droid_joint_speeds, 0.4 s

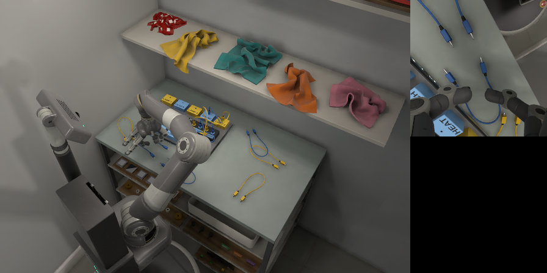R joints 26 41 95 114 -68 89 -98, 366 313 65, 0 1 -100, -92 40 0, 19, tips 0 -23 158, 30 125 157, 0 20 160, -30 125 157. Torso joints 533. Base. Camera -233 -691 1381, 46 48 -74, 73 -69 0

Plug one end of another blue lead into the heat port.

[0.00, 0.05, 0.02, 0.16, -0.06, -0.01, -0.16, 0.87, 0.000, 0.000, 0.000, 0.000, 0.000, 0.000, 0.000, 0.000, 0.000, 0.000, 0.000, 0.000, 0.000, 0.000, 0.000, 0.000]
